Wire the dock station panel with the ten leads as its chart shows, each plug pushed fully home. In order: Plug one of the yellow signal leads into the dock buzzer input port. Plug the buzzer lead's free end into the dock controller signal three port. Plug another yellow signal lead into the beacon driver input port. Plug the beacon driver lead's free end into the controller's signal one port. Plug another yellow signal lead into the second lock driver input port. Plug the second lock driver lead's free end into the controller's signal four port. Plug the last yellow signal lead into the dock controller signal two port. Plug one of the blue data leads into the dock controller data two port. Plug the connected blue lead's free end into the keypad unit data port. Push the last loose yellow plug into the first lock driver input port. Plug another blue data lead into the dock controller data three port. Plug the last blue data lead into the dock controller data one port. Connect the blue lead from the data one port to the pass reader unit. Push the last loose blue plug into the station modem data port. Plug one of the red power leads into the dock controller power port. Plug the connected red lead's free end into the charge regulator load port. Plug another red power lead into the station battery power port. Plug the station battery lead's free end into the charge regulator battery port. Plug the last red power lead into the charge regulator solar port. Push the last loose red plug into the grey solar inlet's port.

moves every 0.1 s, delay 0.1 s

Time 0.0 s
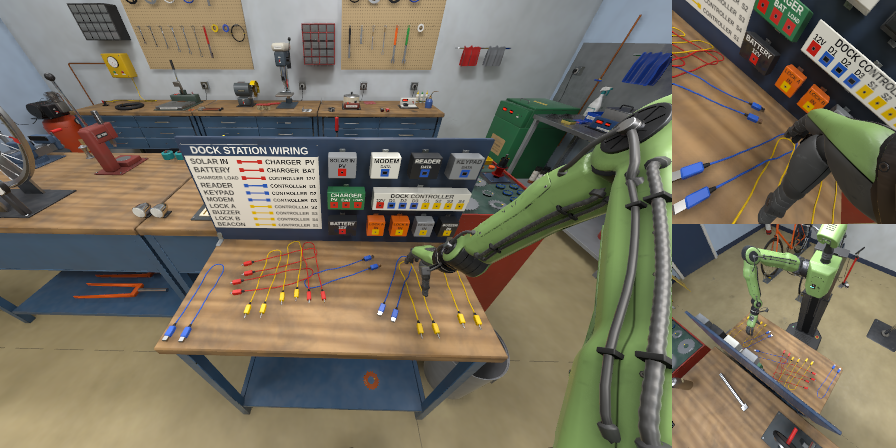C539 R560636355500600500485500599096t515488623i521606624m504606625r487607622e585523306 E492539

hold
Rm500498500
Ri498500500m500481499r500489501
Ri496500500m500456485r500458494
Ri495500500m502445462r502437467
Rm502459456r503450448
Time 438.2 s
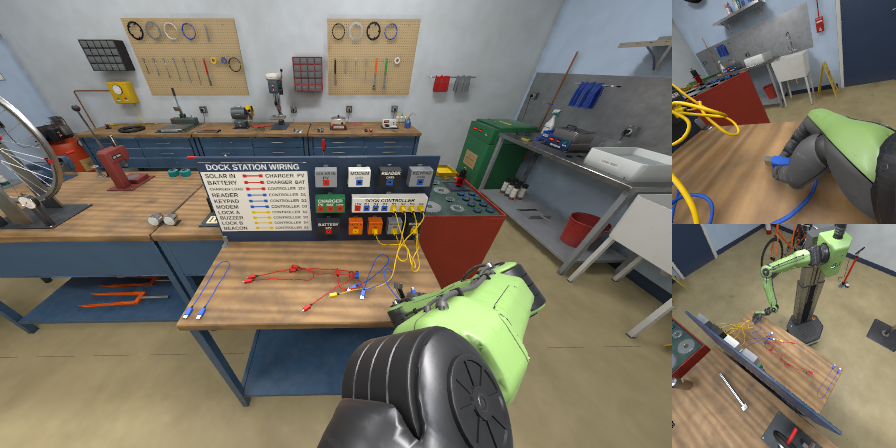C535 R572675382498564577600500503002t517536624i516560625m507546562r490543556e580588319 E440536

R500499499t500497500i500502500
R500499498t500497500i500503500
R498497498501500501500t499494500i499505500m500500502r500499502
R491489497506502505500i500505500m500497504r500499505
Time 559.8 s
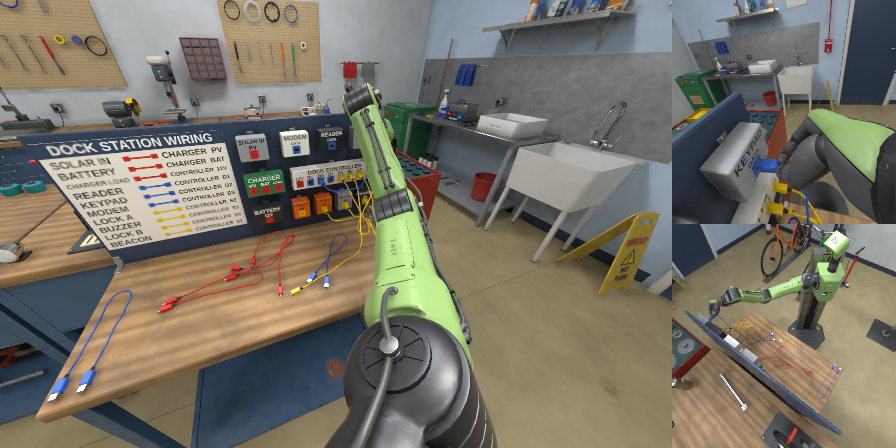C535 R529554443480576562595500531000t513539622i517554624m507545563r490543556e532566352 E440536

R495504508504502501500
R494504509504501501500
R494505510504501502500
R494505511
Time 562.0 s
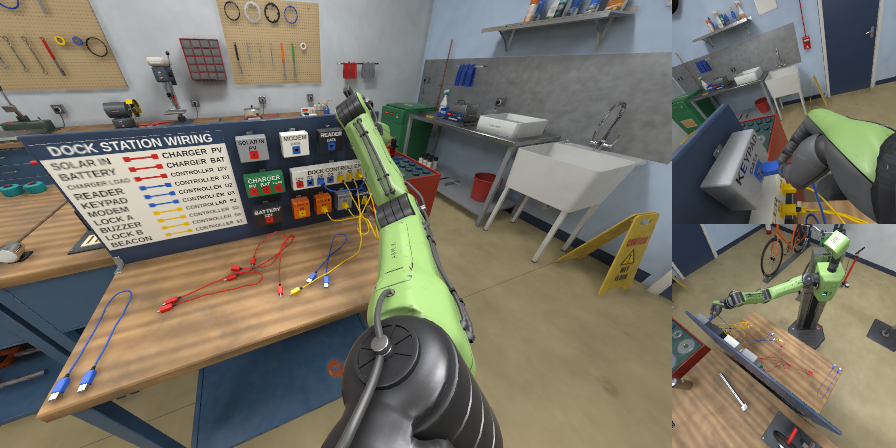C535 R528555444484565574599505516000t510542621i516554624m507545563r490543556e534569352 E440536

hold
hold
R494506510501499500500
hold
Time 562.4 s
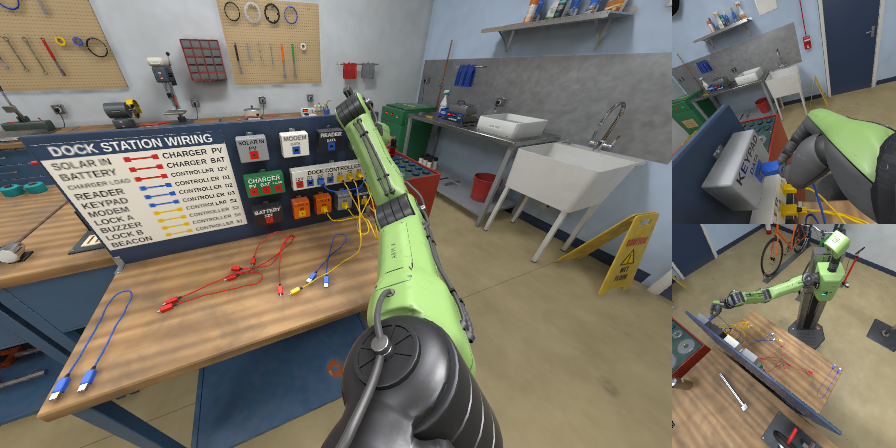C535 R528554444484565575599505516000t510542621i516555624m507545563r490543556e534569353 E440536

Rt509531484i507466480
hold
R496506505498500501500
R498506501496501502500
R497505501499503503500
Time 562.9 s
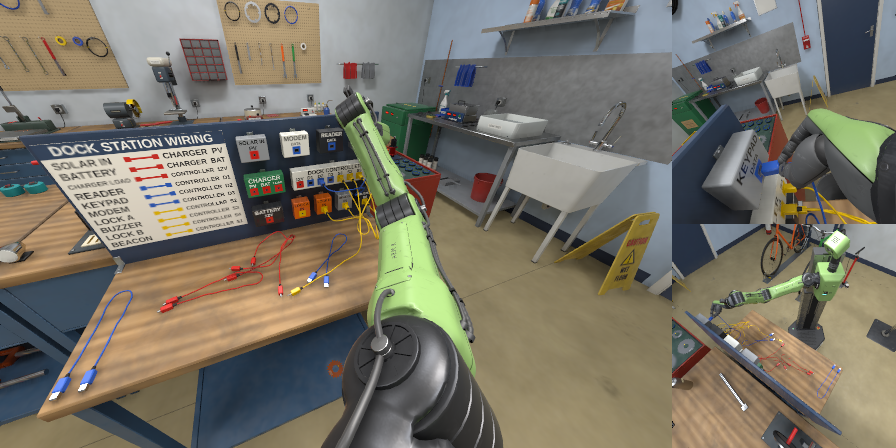C535 R528554444484565574599506515000t510542622i516555625m507545562r490543556e534569352 E440536

R496504502504504504500t508526488i506471485
R495504504505504504500t507521491i504476488m500500501r500500501
R494504505504502503500t506516494i503480491m500499502r500500502
R494505506503501502500t506511496i502485494m500499503r500499502
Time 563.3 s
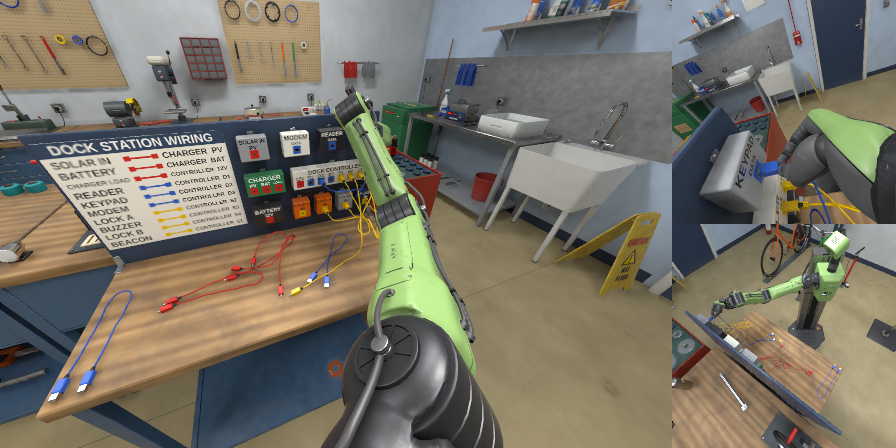C535 R528555443486562577599511510000t510542622i517554625m507545563r490543556e535569351 E440536

R494505508504501501500t506505499i501490497m500499504r500499503
R494505509504500501500
R494506510503500502500
R494507510502500502500t507506499i502489496m500500502r500499502
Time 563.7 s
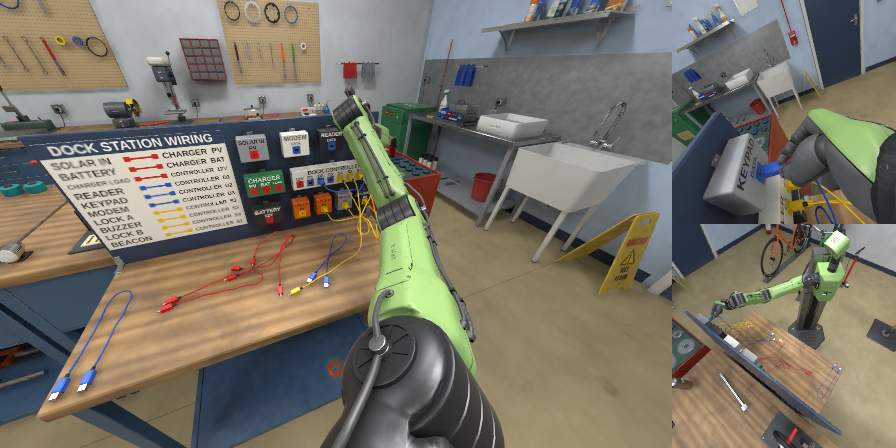C535 R527554444486558580599513508000t509542622i516555626m507544567r490542559e535570352 E440536

R495506510502500501500t507508498i502488495
Rt506509498i502487495
R496508510501499500500t507510497i503485494
Rt507511497i503484494
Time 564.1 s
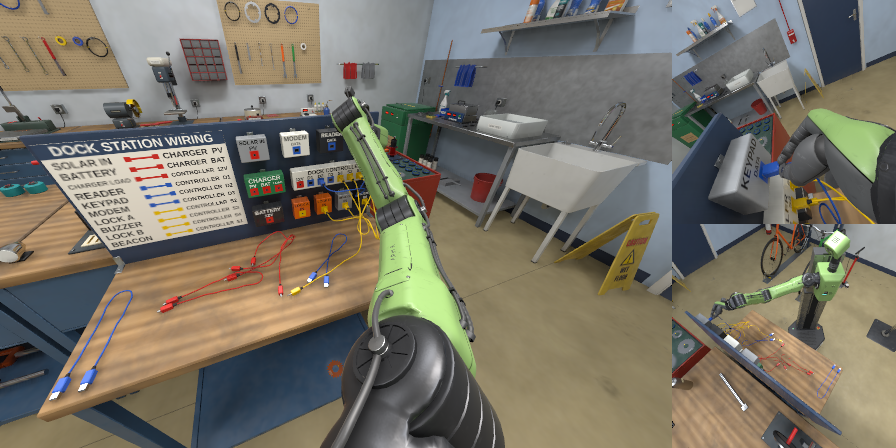C535 R527554445486555582599515508000t509543622i516555626m507544569r490541561e535570352 E440536

hold
Rt507512495i502482492m500500499r500501499
R497507510499498499500t507513495i502481492
R500506507491494495500t507506497i502488495m500500501r500500501
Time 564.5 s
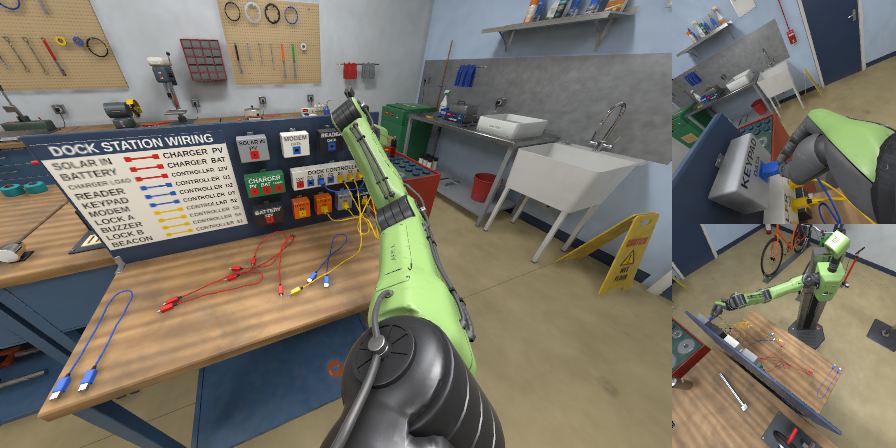C535 R527554445486555582599514507000t510543623i517555626m507544569r490541561e535570352 E440536

R503505503485490492500t506494501i500501499m500500502r500499504
R502504502489492494500t505486502i499511500m499500506r500499505
Rt504487502i498514501r500499504
R499501500t503487502i498513501
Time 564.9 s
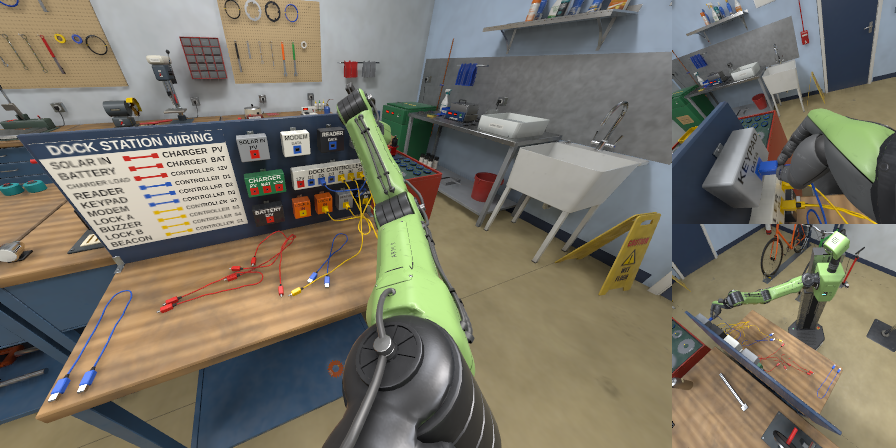C535 R528555443483567572598508516000t513537623i517557625m507544571r490540564e534568351 E440536

R501498498499500500500t502492500i499504500m500500501r500500501
R502490492499500499500t500498500
R502480485500499498500t500501500
R498469477502495493500
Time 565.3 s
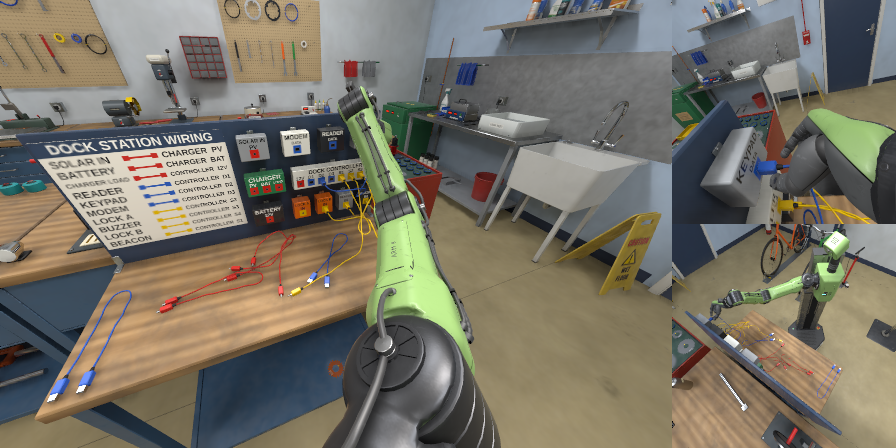C535 R529554441483569571598508516016t516525624i515567625m506544574r490540566e534567351 E440536

R492461473504491488500t500502500
R486464477506488484500
R482470484506486482500t500499500i500502500
R479476490506485481500
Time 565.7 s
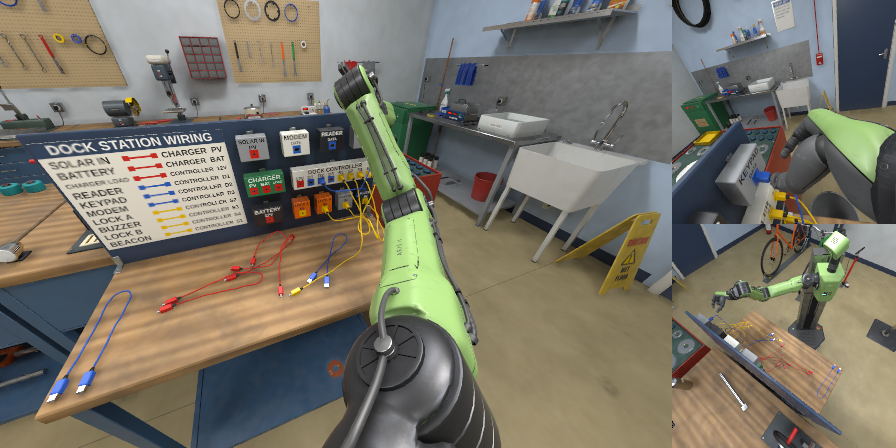C535 R526539432486567573596490528014t516527625i515567625m506544574r490540566e538565351 E440536

R476480493507486481500
R473483492507486481500
R469487490507485481500
R463492485506485482500
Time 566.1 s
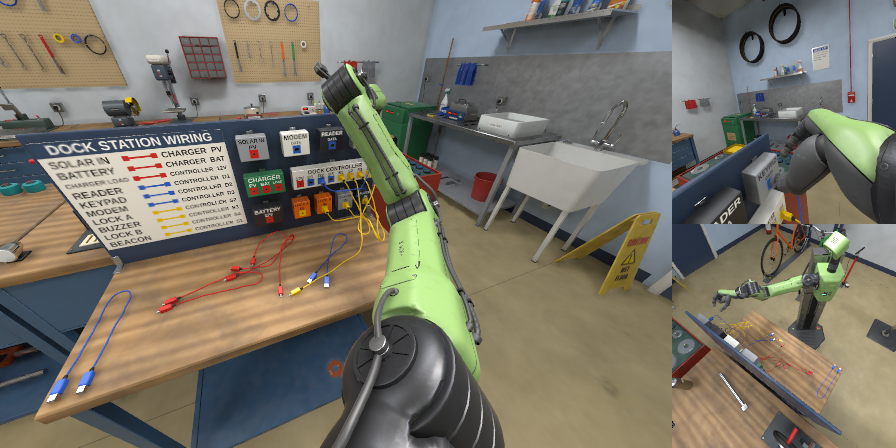C535 R516530427489563577580460545016t515525625i515569625m506544574r490540566e541566350 E440536

R459497481505485482500
R456503476504485483500
R456509472502486485500
R458514469500487488500
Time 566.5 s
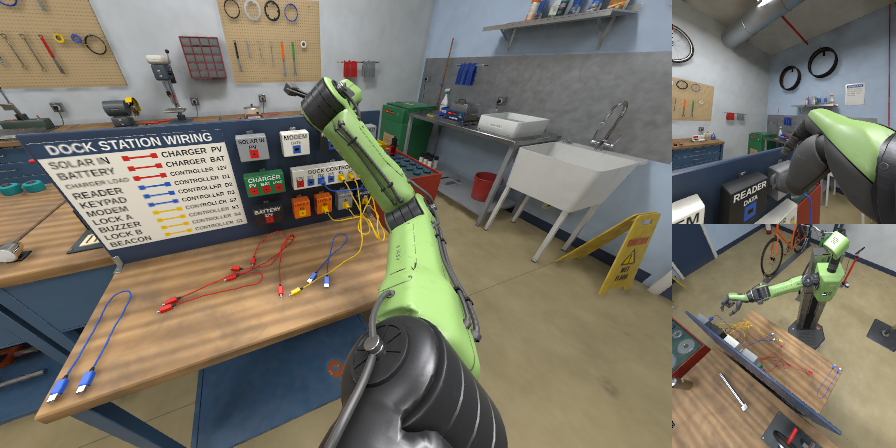C535 R499528419488560579554437556016t515525625i515569625m506544574r490540566e540569350 E440536

R461518467499488491500
R464522465498489492500
R469522465497490494500
R478518472497492496500
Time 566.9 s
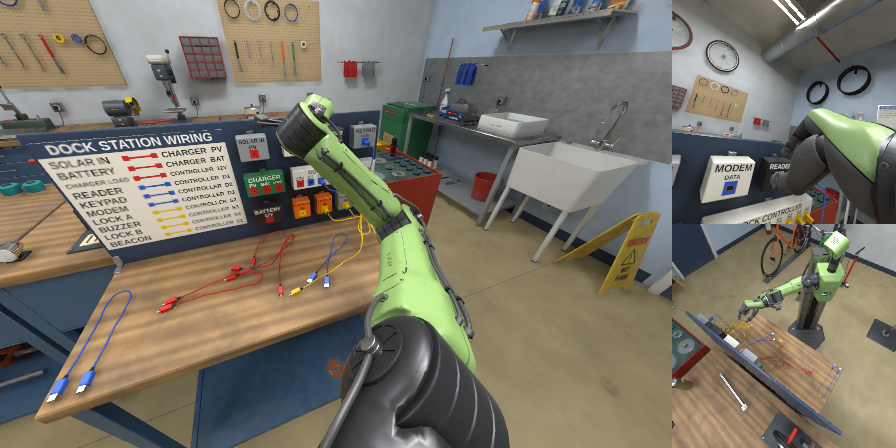C535 R482536404484562577533430564016t515525625i515569625m506544574r490540566e535576349 E440536

R486513480497495498500
R493507489
R497502497499499500500
hold
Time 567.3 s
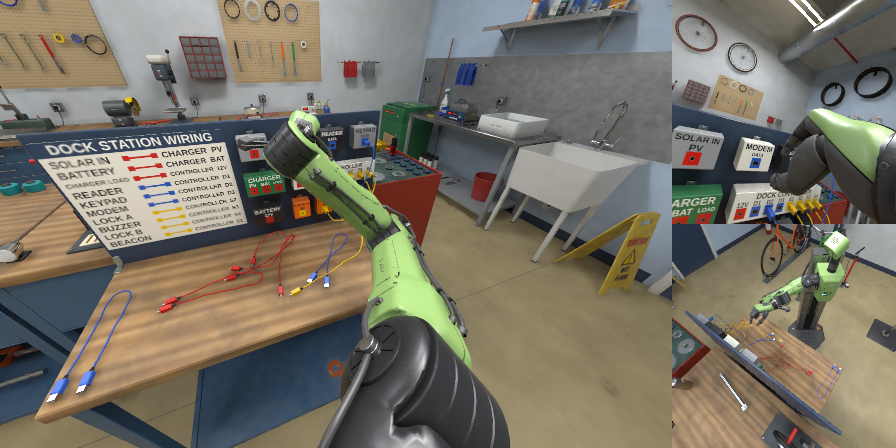C535 R475542395480565573525431568016t515525625i515569625m506544574r490540566e531581349 E440536

hold
hold
hold
B504500503
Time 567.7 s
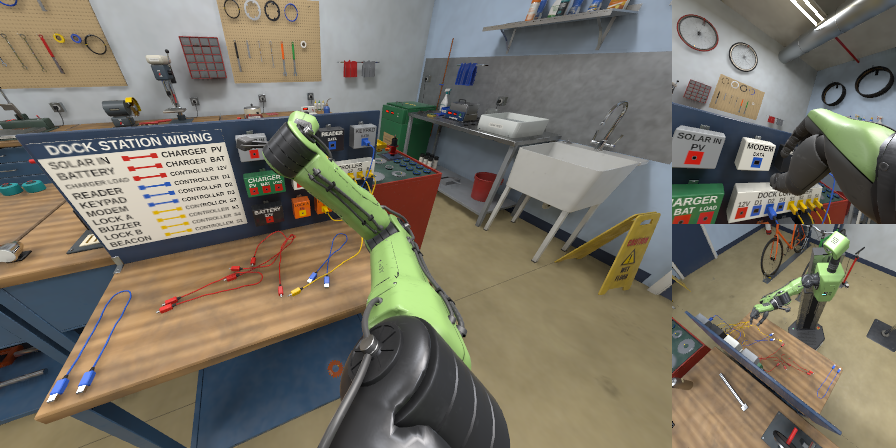C535 R475542395480566573524431569016t515525625i515569625m506544574r490540566e530582349 E440536

B517500511
B532501521
B540501528
B538501527
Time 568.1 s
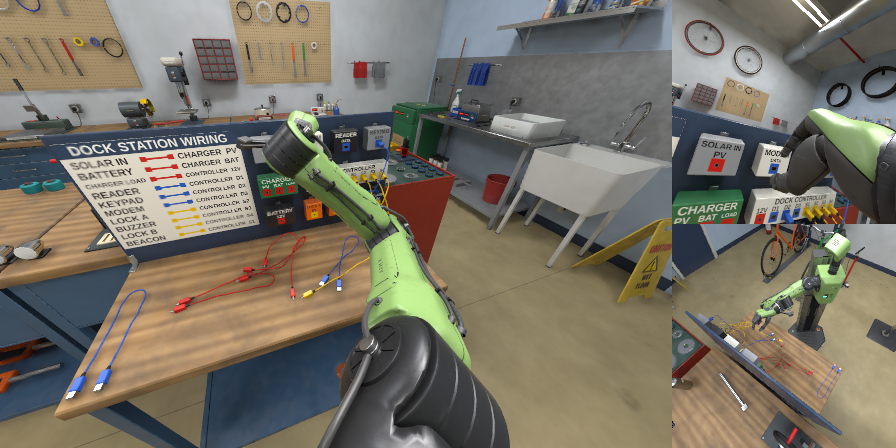C535 R475542395480566573524432569016t515525625i515569625m506544574r490540566e532582348 E440536

B528501519
R506497496 B512500508
hold
hold
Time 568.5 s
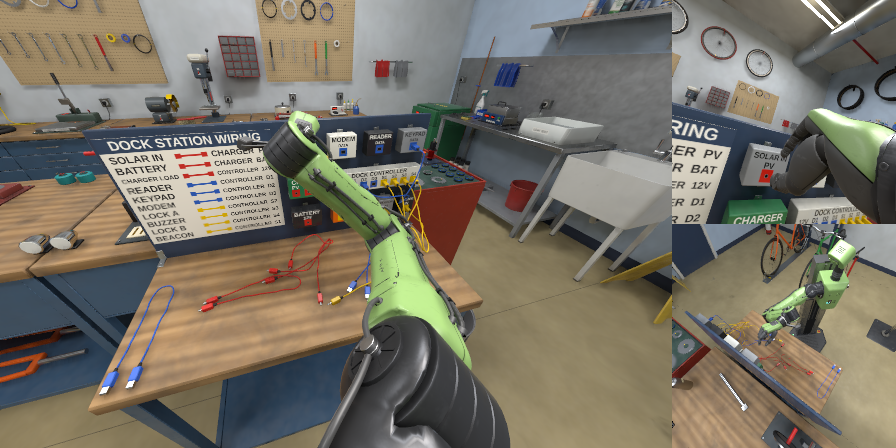C536 R475543395480566573524431569016t515525625i515569625m506544574r490540566e531581349 E440536

hold
hold
hold
hold
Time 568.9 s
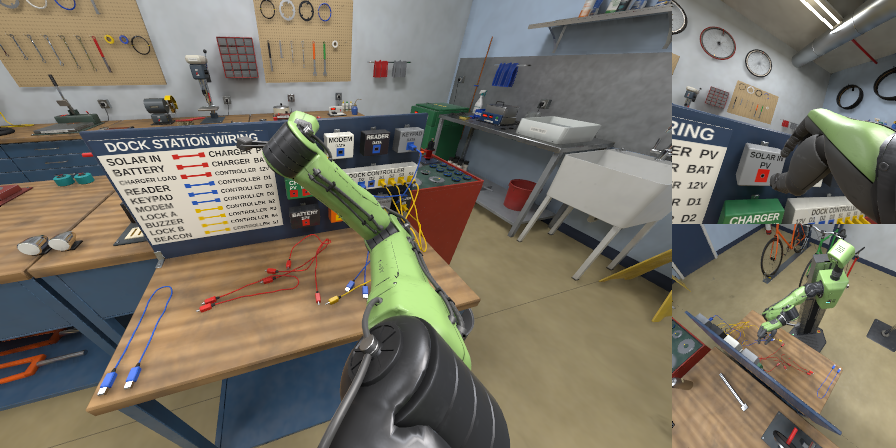C535 R475542395480566573524431569016t515525625i515569625m506544574r490540566e530581349 E440536

hold
R500498500
R499495500e500494500
R499489500e501488500
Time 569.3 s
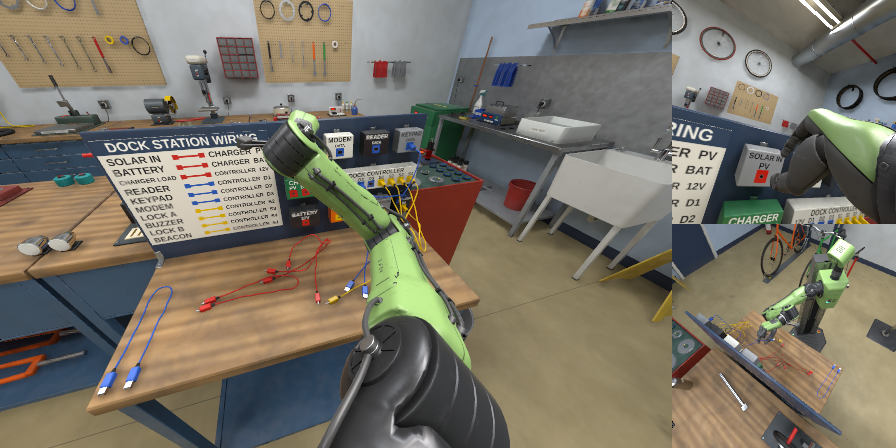C535 R475542395480566573524431569016t515525625i515569625m506544574r490540566e530582349 E440536

R500483499e501483500
R500479499e499480500
R500475499e496479501
R499475500e496479501
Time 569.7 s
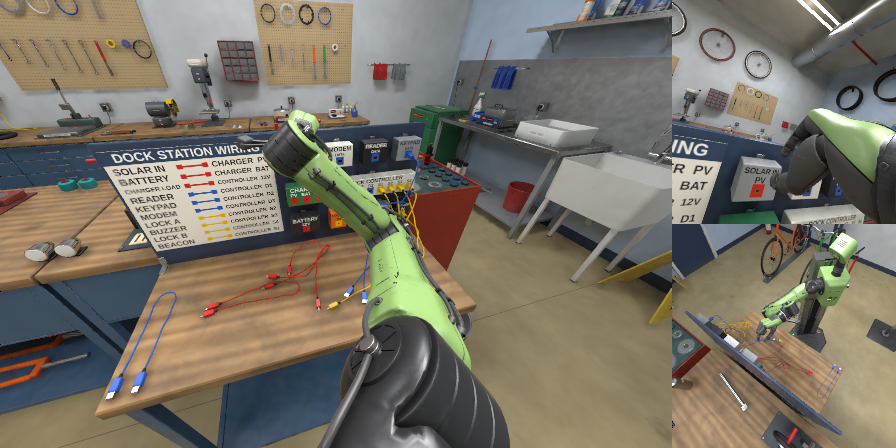C535 R475542395480566573524431569016t515525625i515569625m506544574r490540566e530583349 E440536

R499477500e498479500
R500477500e499478500
R500478499e500479500
R499478499e500479500
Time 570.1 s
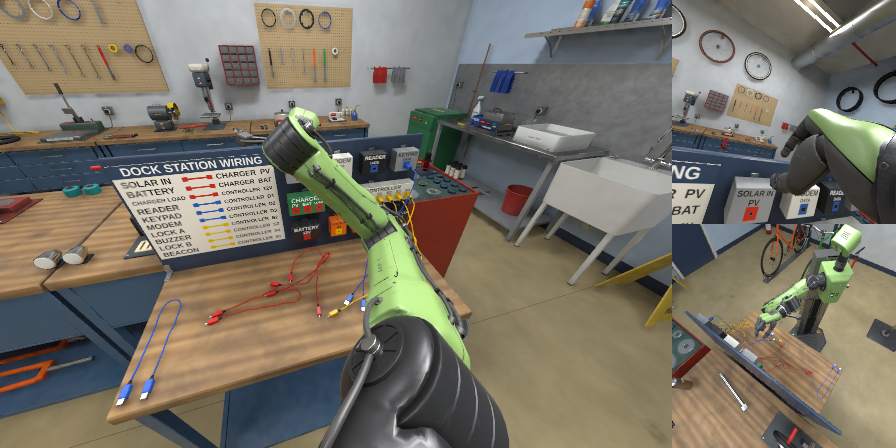C535 R475541395480566573524432569016t515525625i515569625m506544574r490540566e528582349 E440536

R499478500e500478500
R500478500e501478500
R500479500e501479500
R500479500e500479500
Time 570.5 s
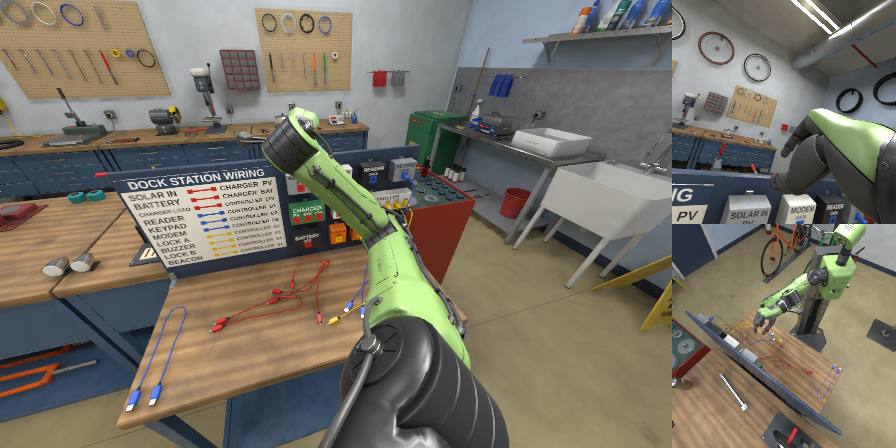C535 R475541395480566573524432569016t515525625i515569625m506544574r490540566e529582349 E440536

R499478500e499479500
R499478499e499479500
R499478499e500479500
R500479499e501479500
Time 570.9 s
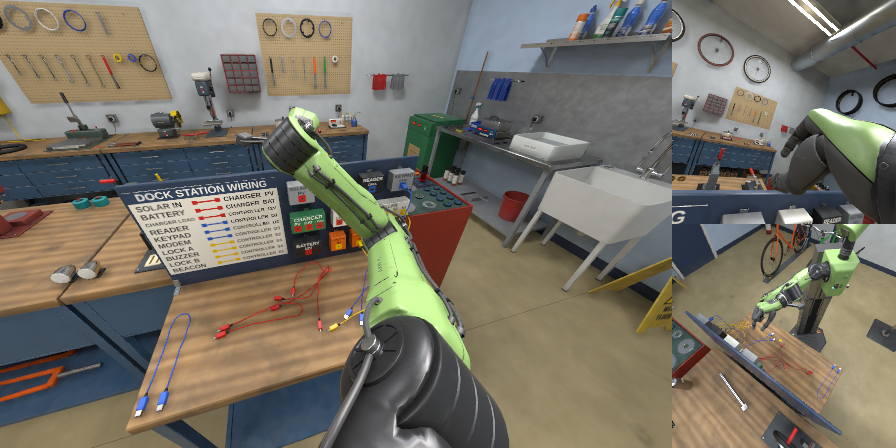C535 R475541395480566572524432569016t515525625i515569625m506544574r490540566e528582349 E440536

R500479500e500479500
R500480500e501479500
R499483500e504480499
R499488500e505484499
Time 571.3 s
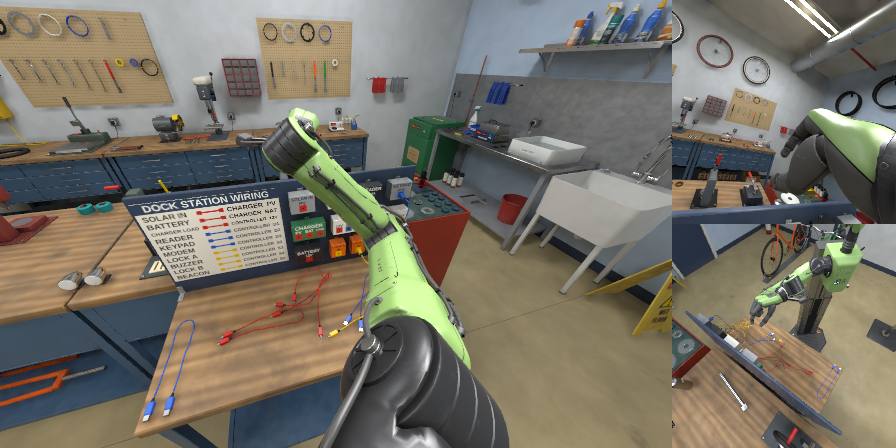C535 R475541395480566573524432569016t515525625i515569625m506544574r490540566e529582349 E440536

R500494499e502492500
Re500498500
hold
hold
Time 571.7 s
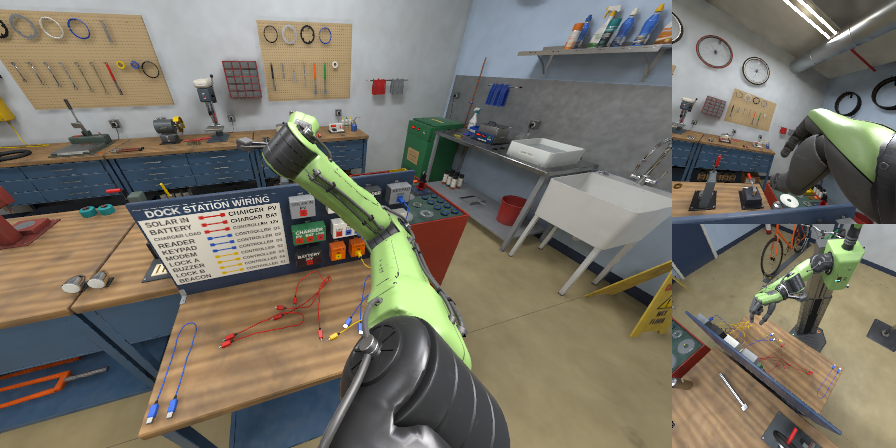C535 R475543395480566573524431569016t515525625i515569625m506544574r490540566e530582349 E440536

hold
R500501500
R498510499501500500500
R494522498502498500500
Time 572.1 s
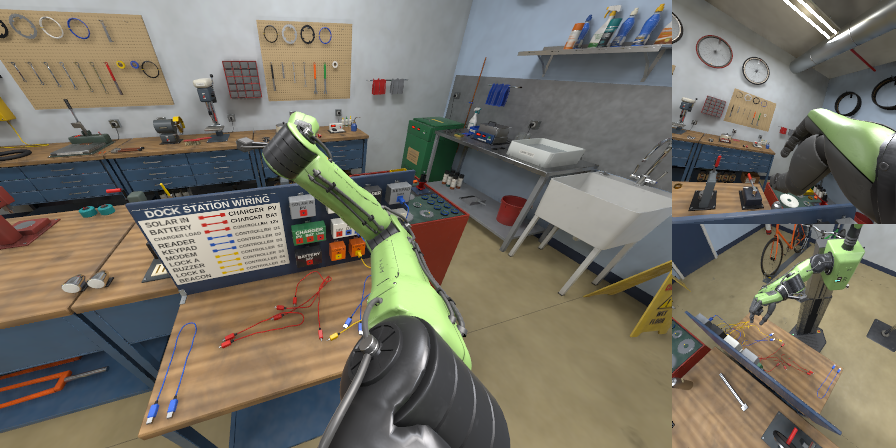C535 R475543395480566573524431568016t515525625i515569625m506544574r490540566e530582349 E440536

R487536497503495500500
R481547496503491500500
R477552495501487499500
R475553494498485498500
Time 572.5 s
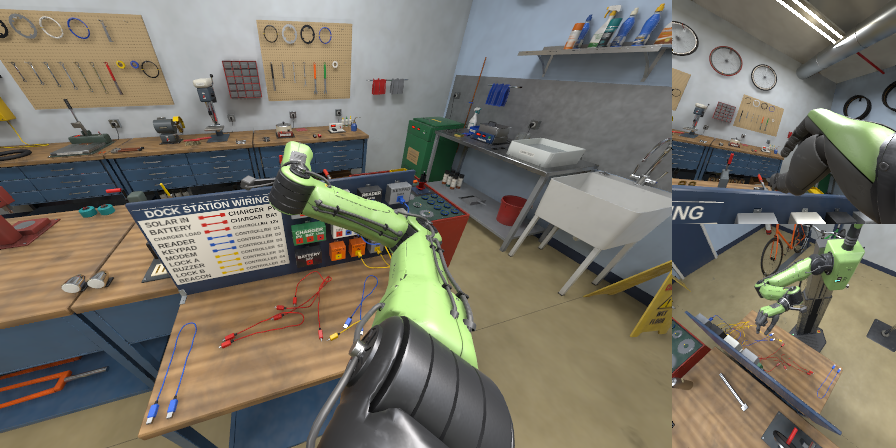C535 R469560394473562573517428567016t515525625i515569625m506544574r490540566e543580346 E440536

R474554492495484498500
R476555491493484498500
R479556491492483497500
R482556490491483497500
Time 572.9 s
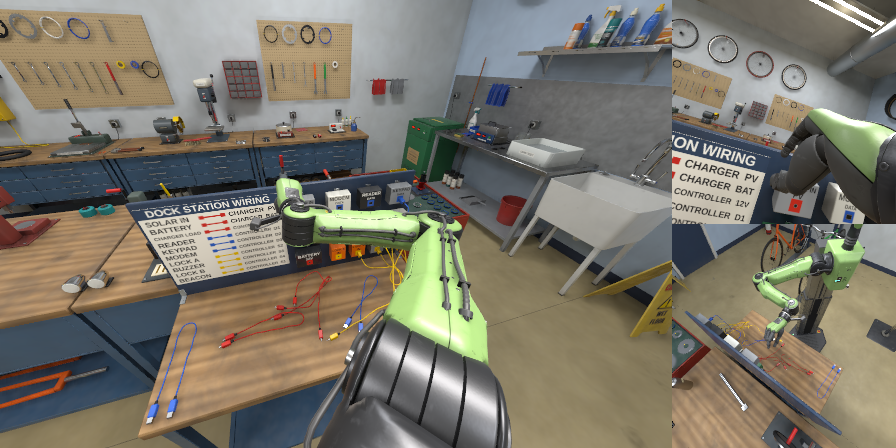C535 R458584390459569560498433574016t515525625i515569625m506544574r490540566e553576344 E440536

R485557488489483498500
R488558486488483498500
R493558485488483497500
R498557484488483498500
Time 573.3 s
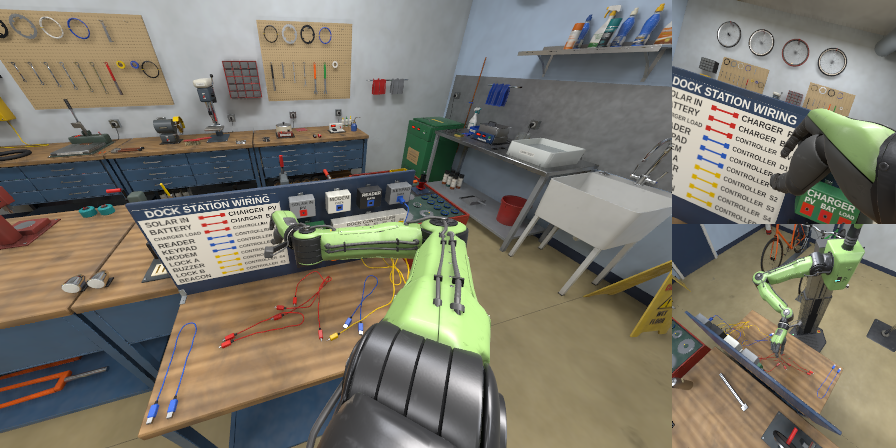C535 R452609384450578537476446580016t515525625i515569625m506544574r490540566e556578342 E440536

R502556483488483498500
R507554481488483499500
R511550480488483500500
R516546480488483500500
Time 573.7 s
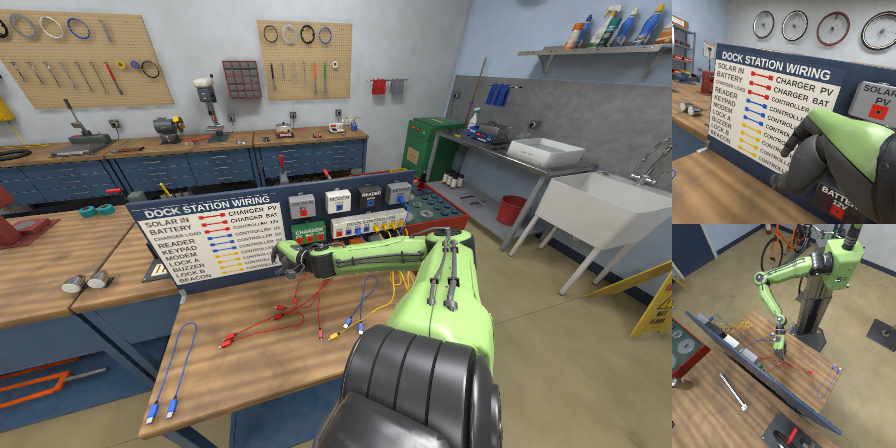C535 R453634375446583509454461580016t515525625i515569625m506544574r490540566e560582338 E440536

R521542479488484501500
R526540477487485502500
R531535477487485503500
R535531476487486503500
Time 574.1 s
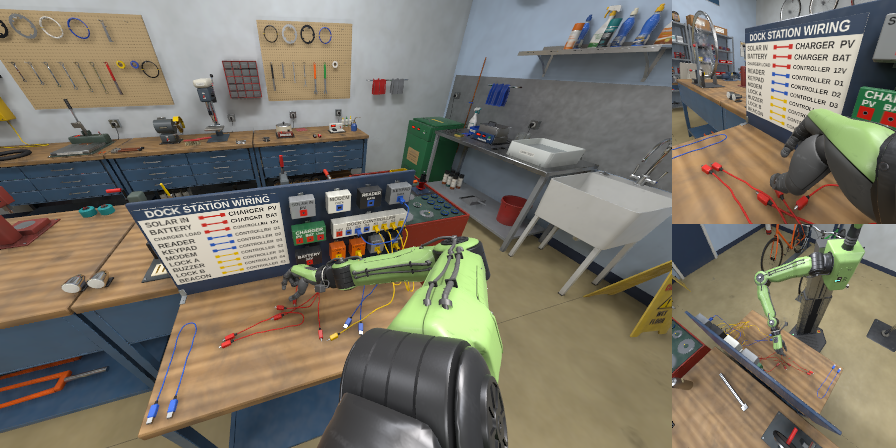C535 R463652364445581480436474573016t515525625i515569625m506544574r490540566e565584334 E440536

R539527476487488503500
R544523476486489504500
R548518478485491504500
R553513482485493503500
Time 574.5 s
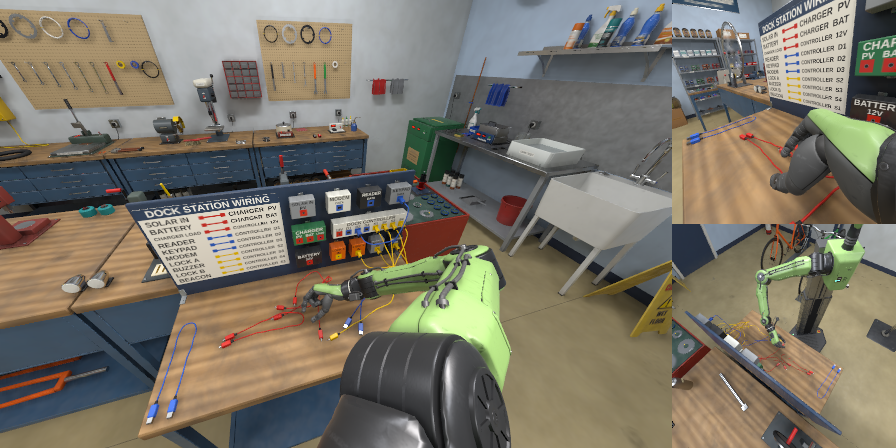C535 R482663353446571455425484565016t515525625i515569625m506544574r490540566e570586330 E440536

R555508492484496502500
R554505502483501500500
R546511515487510496500
R536521523492517493500
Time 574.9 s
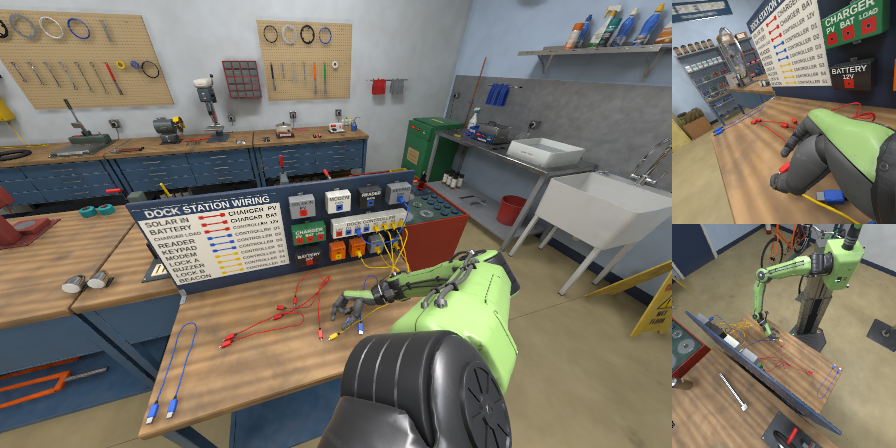C535 R505667351445558440425498566016t515525625i515569625m506544574r490540566e573586326 E440536

R519524515498516493500
R505523504502511495500
R498514499502506497500
hold
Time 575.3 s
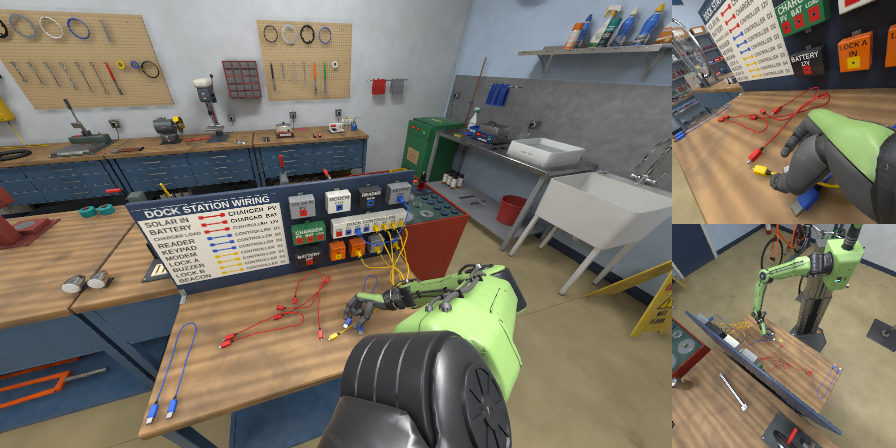C535 R512677356439561450441506580016t515525625i515569625m506544574r490540566e575591321 E440536

hold
hold
R500500500
hold
R495501497
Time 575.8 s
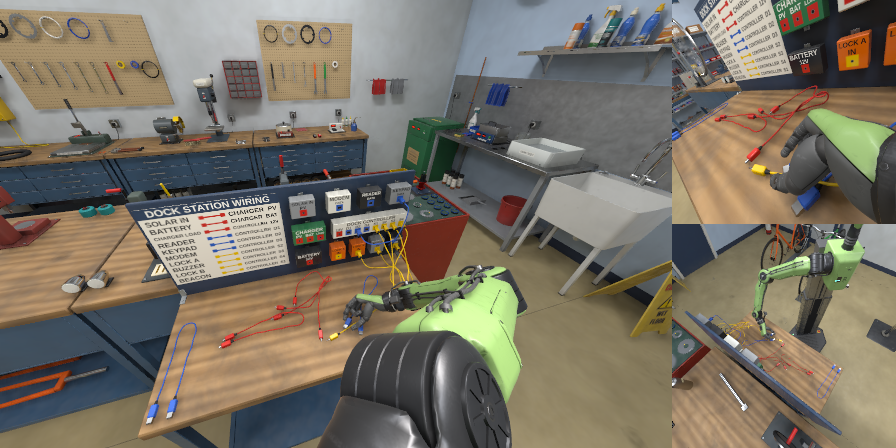C535 R512677356439562451441506581016t515525625i515569625m506544574r490540566e576592320 E440536

R486503492501501499500
R478506488501503498500
R476509486502504498500
R479511487503505498500
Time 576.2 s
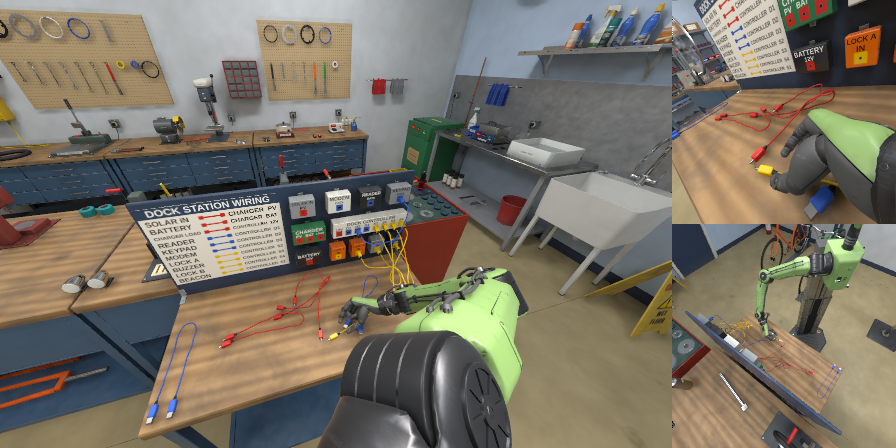C535 R507679353439563453443506582016t515525625i515569625m506544574r490540566e576593319 E440536

R486512491504506498500
R492511495503505499500
R497508497502503500500
R501507499501502500500
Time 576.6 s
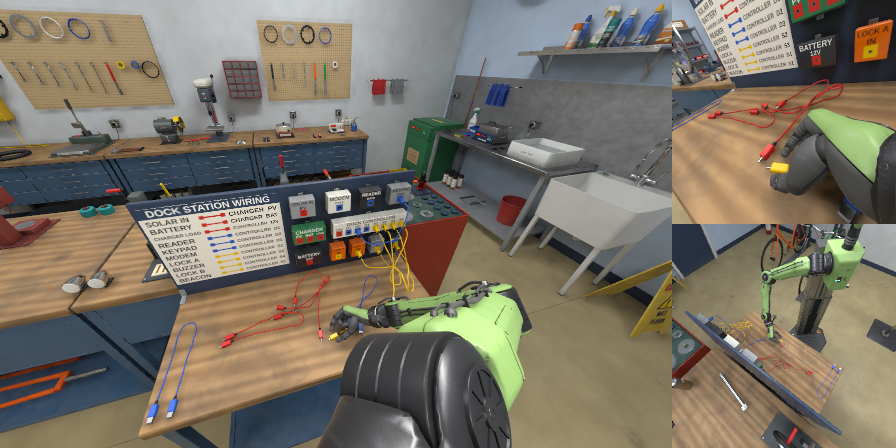C535 R499683350437567461449503586016t515525625i515569625m506544574r490540566e577598315 E440536

R503505500500501500500
hold
hold
Rr500501502
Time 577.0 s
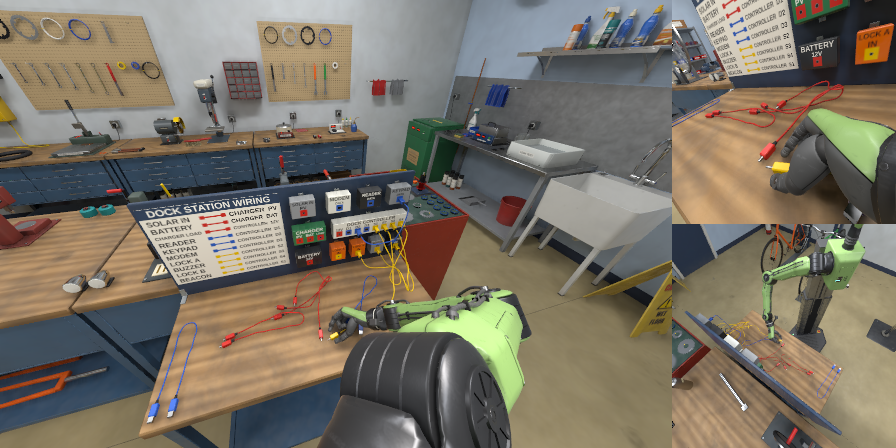C535 R499685350437569463450500587016t515525625i515569625m506544574r490540565e577600314 E440536

Rr501501503
hold
hold
R506503500
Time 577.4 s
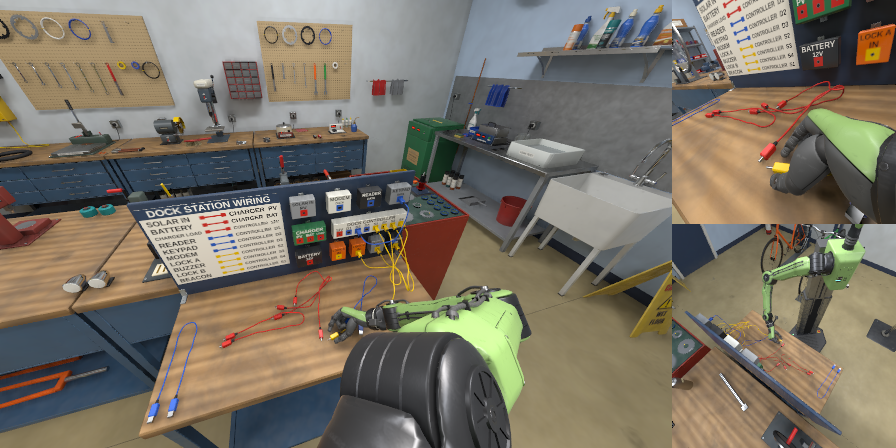C535 R499685350437569463450500586016t515525625i515569625m506544574r490540566e577600314 E440536

hold
hold
R509504499496502501500t500503500i500499500r500500501
R511505499495503502500t500509498i501493499m500500499r500500499
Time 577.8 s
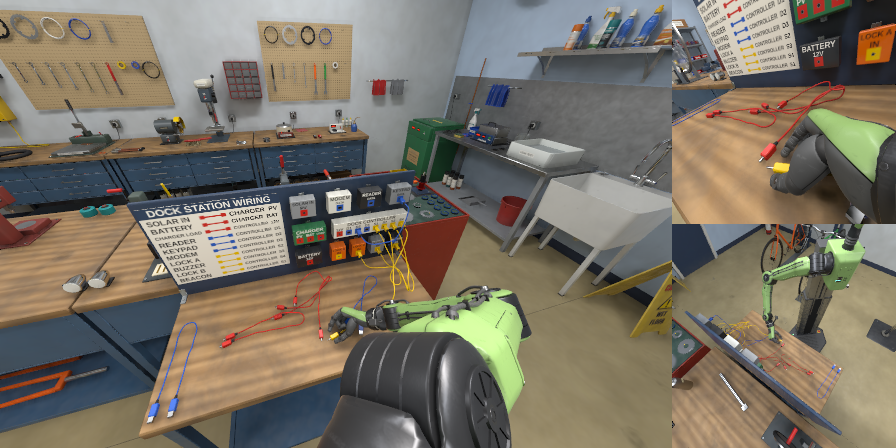C535 R499684350437569463450500586016t515525625i515569625m506544574r490540566e577600314 E440536

Rt501517495i502485496m500500497r500500497
R509506499t502525491i503476491m500500497
Rt502523491i503478491m500500497r501500497
R508505499496502501500m500500497r501500497
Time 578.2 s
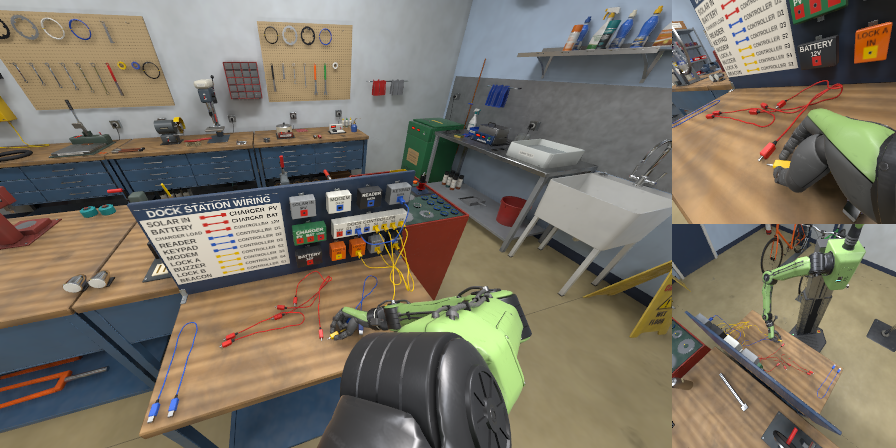C535 R499684350436568463450501587001t516536622i516560623m506544572r489541564e577600314 E440536

Rm500500497
Rt503521491i504479491m500500497r501501497
Rm500500497r500501497
Rm500500497
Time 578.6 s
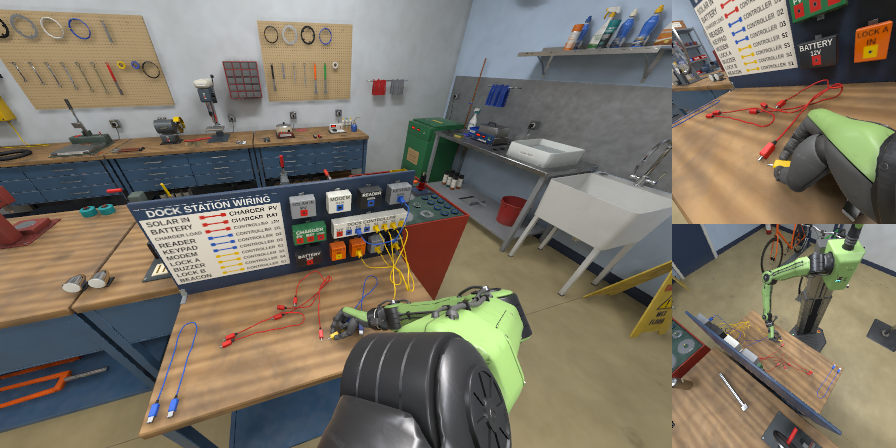C535 R500684350437567462450502587000t515537622i516560623m506544568r489541561e577600314 E440536

Rm500500497r500501497
hold
R506504499m500501498
R502500499499500500500
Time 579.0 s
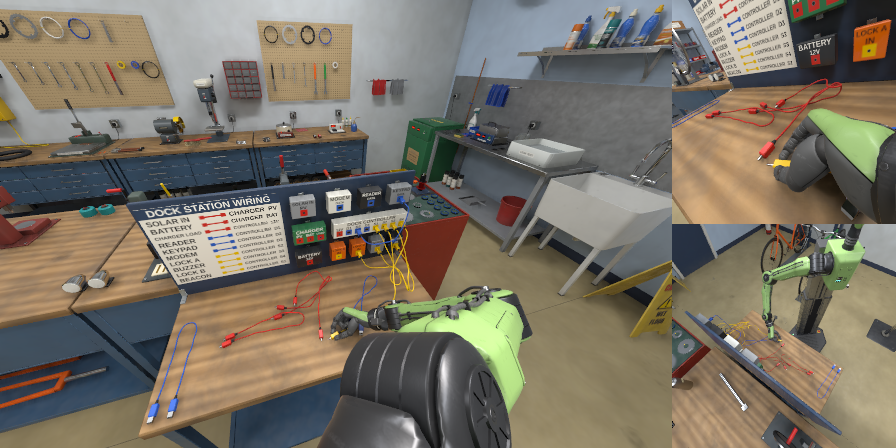C535 R500685350436567462450502587000t516537622i517560624m506544565r489543557e577600314 E440536

R499498497499499500500
R497498493499499501500
R496499490t502520492i503480492m500500499r500500499
R496501489t501512496i501487496
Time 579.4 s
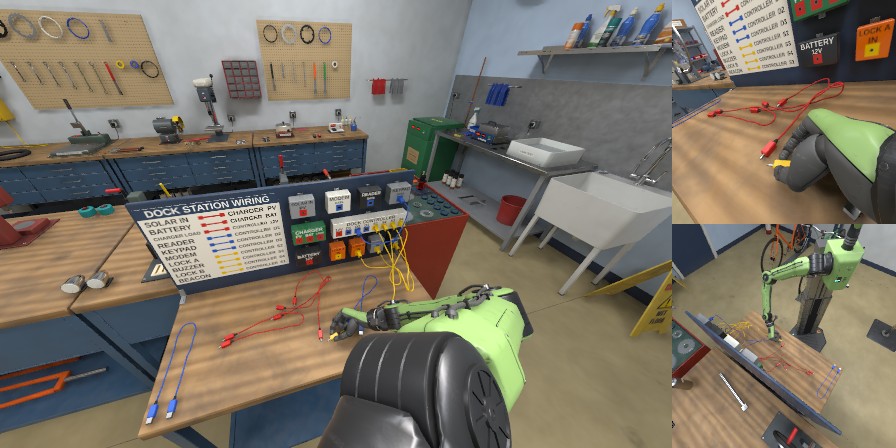C535 R499684348437567461449503586001t516537622i517560624m506545564r489543557e577599313 E440536

R496502490t501507498i501493498
Rt501502499i500498499m500500501
Rt500499500i500501500m500500501r500500501
Rt500498500i500502500
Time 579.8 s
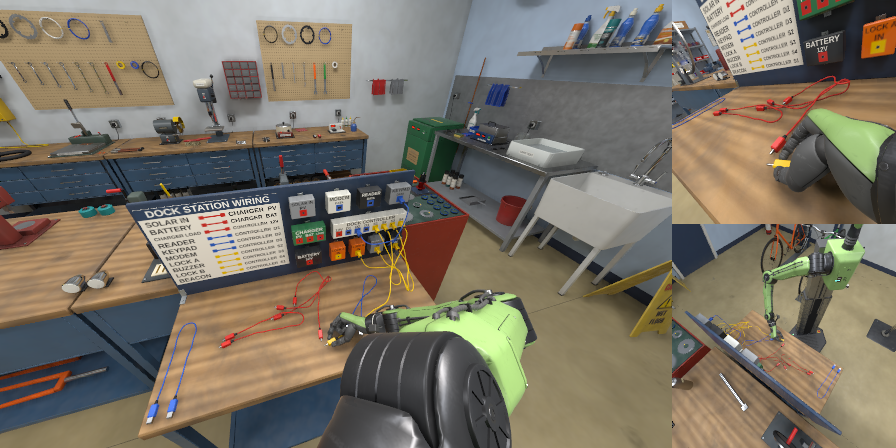C535 R497685345437567461449502586002t516536623i517560624m506545563r489543556e578600312 E440536

Rt500498500i500502500
hold
hold
Rt500496501m500499504r500498503
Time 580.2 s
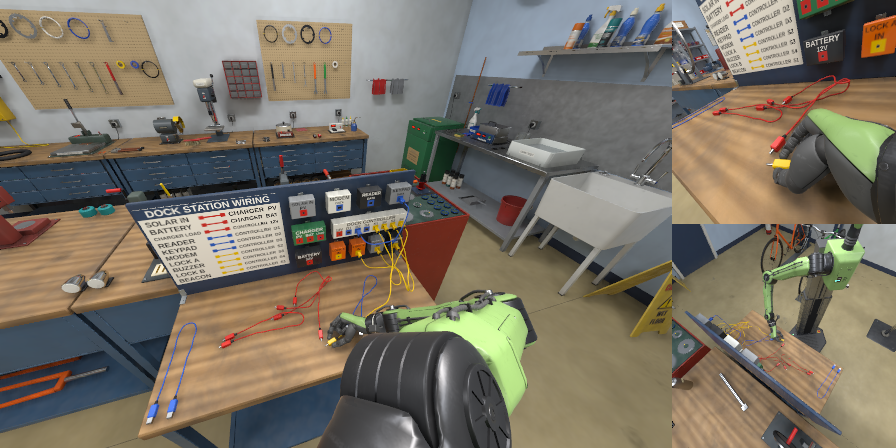C535 R497685344437567461449502586006t516533623i517563624m506545564r489543557e578600311 E440536

Rt499495501i499502501m500500506r501498506
Rt500495501i499503501m500500506r501498507
Rt500496501i499503501r500499505
Rm500500502r500499503
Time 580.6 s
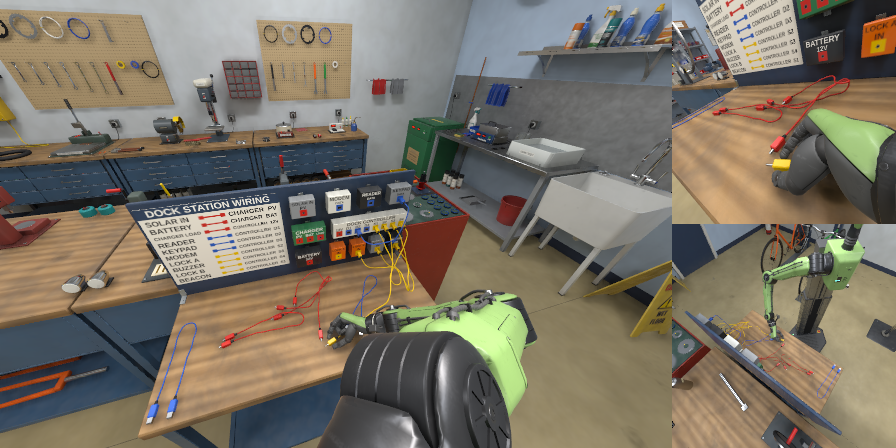C535 R497685344437567461449502586011t515529624i516565625m506544569r490541562e578600311 E440536

Rm500500502r500500502
R500501500501500500500t500503500i500499500m500499504
R502502502502499500500t501509498i501492498m500499502r500500499
R503501502503498500500t500504499i500497499m500500502r500500501
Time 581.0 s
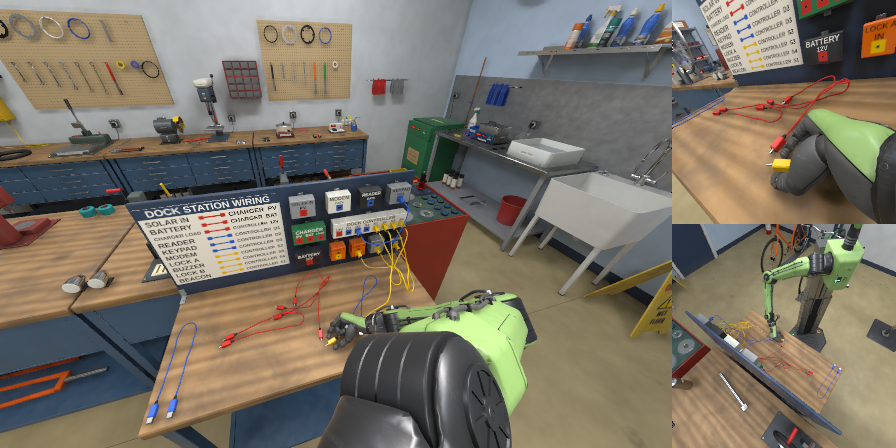C535 R498685345437567461449502586013t515527624i516567625m506544572r490540566e578600311 E440536

R502501501t500508498i501492498m500500498r500500498
Rt498495501i499504501m500500501r500500501
hold
Rt499502500i500498500m500500501r500500501
